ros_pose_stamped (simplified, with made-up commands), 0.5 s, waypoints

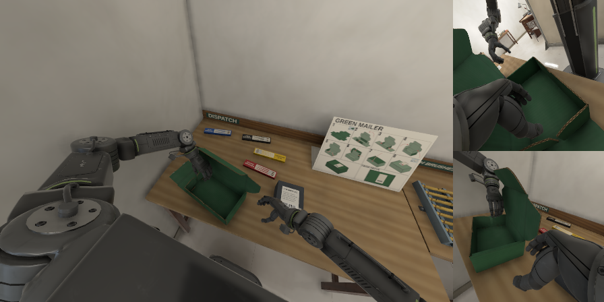R 366 -14 126, -22 50 -84, 88 47 5, 50, tips 13 8 104, 18 70 105, 3 71 105, -11 71 102, -23 73 92. L 423 296 100, -8 1 -100, 20 98 -1, 46, tips 13 -10 104, 18 -69 105, 3 -69 105, -10 -69 102, -23 -70 92. Base. Head 24 49. Camera 124 32 730, 59 26 -76, 40 -92 0
right_pose: {position: {x: 0.3659, y: -0.0140, z: 0.1263}, orientation: {x: -0.487, y: -0.825, z: -0.169, w: 0.231}}
right_gripper: {position: 0.0501}
right_thumb: {thumb_x: 0.0130, thumb_y: 0.0078, thumb_z: 0.1042}
right_index: {index_x: 0.0175, index_y: 0.0704, index_z: 0.1052}
right_middle: {middle_x: 0.0034, middle_y: 0.0707, middle_z: 0.1051}
right_ring: {ring_x: -0.0107, ring_y: 0.0707, ring_z: 0.1022}
right_little: {little_x: -0.0230, little_y: 0.0726, little_z: 0.0919}
left_pose: {position: {x: 0.4231, y: 0.2956, z: 0.1004}, orientation: {x: -0.103, y: -0.994, z: 0.000, w: 0.040}}
left_gripper: {position: 0.0465}
left_thumb: {thumb_x: 0.0125, thumb_y: -0.0098, thumb_z: 0.1043}
left_index: {index_x: 0.0177, index_y: -0.0689, index_z: 0.1053}
left_middle: {middle_x: 0.0034, middle_y: -0.0689, middle_z: 0.1052}
left_ring: {ring_x: -0.0101, ring_y: -0.0688, ring_z: 0.1021}
left_little: {little_x: -0.0228, little_y: -0.0703, little_z: 0.0915}
base: {forward: 0.0000, left: 0.0000, turn_left: 0.000}
head: {pan: 0.411, tilt: 0.864}

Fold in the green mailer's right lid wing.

right_pose: {position: {x: 0.4060, y: -0.0184, z: 0.1263}, orientation: {x: -0.619, y: -0.685, z: -0.257, w: 0.285}}
right_gripper: {position: 0.0502}
right_thumb: {thumb_x: 0.0131, thumb_y: 0.0079, thumb_z: 0.1042}
right_index: {index_x: 0.0175, index_y: 0.0707, index_z: 0.1052}
right_middle: {middle_x: 0.0034, middle_y: 0.0712, middle_z: 0.1050}
right_ring: {ring_x: -0.0107, ring_y: 0.0712, ring_z: 0.1016}
right_little: {little_x: -0.0227, little_y: 0.0717, little_z: 0.0917}
left_pose: {position: {x: 0.3932, y: 0.2390, z: 0.0454}, orientation: {x: 0.074, y: -0.997, z: 0.009, w: 0.017}}
left_gripper: {position: 0.0467}
left_thumb: {thumb_x: 0.0128, thumb_y: -0.0100, thumb_z: 0.1050}
left_index: {index_x: 0.0177, index_y: -0.0690, index_z: 0.1053}
left_middle: {middle_x: 0.0030, middle_y: -0.0686, middle_z: 0.1051}
left_ring: {ring_x: -0.0101, ring_y: -0.0684, ring_z: 0.1019}
left_little: {little_x: -0.0228, little_y: -0.0702, little_z: 0.0913}
base: {forward: -0.0001, left: 0.0001, turn_left: 0.001}
